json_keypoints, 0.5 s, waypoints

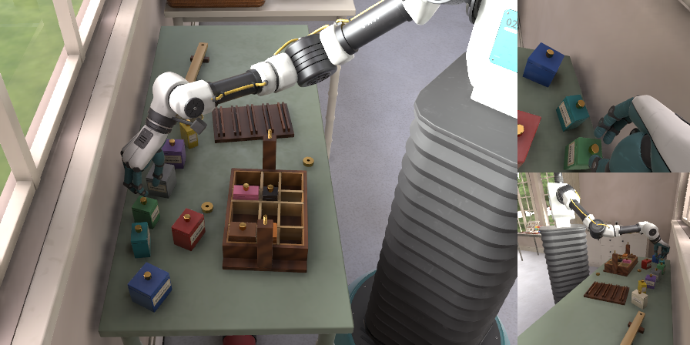R 523 -548 118, 4 1 -100, 100 -4 4, 21, tips 15 29 125, 24 65 125, 6 65 125, -10 40 66, -21 39 59. Base. Camera 1028 226 1030, -54 -47 -70, -66 75 0
{"arm": {"points": [517.8, -548.7, 237.6, 502.3, -546.9, 116.8, 543.6, -548.4, 118.6], "thumb": [14.9, 28.8, 124.6], "index": [23.9, 65.2, 124.9], "middle": [6.0, 65.1, 125.2], "ring": [-10.1, 40.2, 65.8], "little": [-21.4, 38.9, 59.4]}, "base": [0.0, 0.0, 0.000]}

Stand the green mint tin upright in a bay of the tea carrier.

{"arm": {"points": [531.8, -558.6, 222.7, 516.2, -556.9, 101.9, 557.3, -561.7, 103.7], "thumb": [14.8, 28.0, 124.6], "index": [23.9, 65.1, 124.9], "middle": [5.9, 65.0, 125.3], "ring": [-10.2, 40.2, 65.8], "little": [-21.1, 38.9, 59.4]}}
